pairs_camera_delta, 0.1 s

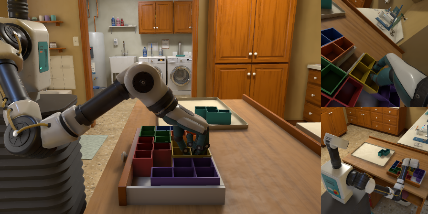R 75 117 615, 5 96 29, 100 -7 6, 0, tips 15 40 124, 20 51 125, 7 50 124, -10 41 58, -20 38 54. Base. Camera 314, -1 -97 -25

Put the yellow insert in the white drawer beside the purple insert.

position x=+0 y=+5 z=+1 thumb thumb_x=+3 thumb_y=+27 thumb_z=-13 index index_x=+0 index_y=-13 index_z=-6 middle middle_x=-3 middle_y=-13 middle_z=-8 ring ring_x=+0 ring_y=+0 ring_z=+0 little little_x=+1 little_y=+0 little_z=+0 | base forward=+0 left=+0 turn_left=+0.0
